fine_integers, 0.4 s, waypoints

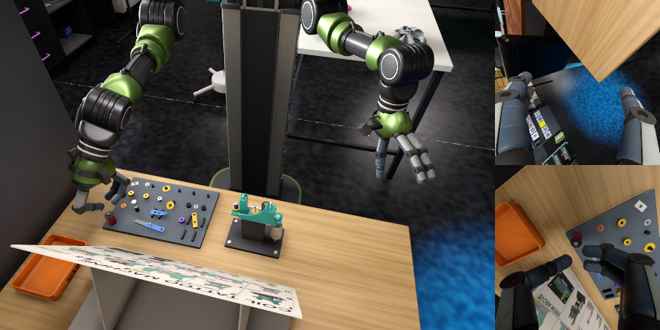R 572 -240 928, 6 -2 -100, -92 39 -6, 13, tips 0 -16 129, 12 15 131, -12 14 130. L 413 403 1009, 61 33 -72, -63 -34 -70, 126, tips 0 75 145, 12 -74 147, -12 -74 147. Base. Camera 952 165 1533, -68 -13 -72, -20 98 1
57249,-23962,92753,-17160,25901,-771,1327,0,-1581,12896,1152,1461,13102,-1151,1449,13035,41288,40280,100878,-20911,12438,-5001,12610,0,7517,14544,1151,-7405,14655,-1152,-7405,14655,0,0,0

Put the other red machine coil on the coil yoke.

57462,-24506,88727,-17337,25741,-863,1333,0,-1588,12891,1151,1471,13095,-1152,1373,13021,41285,40295,100872,-20915,12436,-4995,12610,0,7519,14543,1151,-7410,14652,-1151,-7410,14652,-1,-3,0
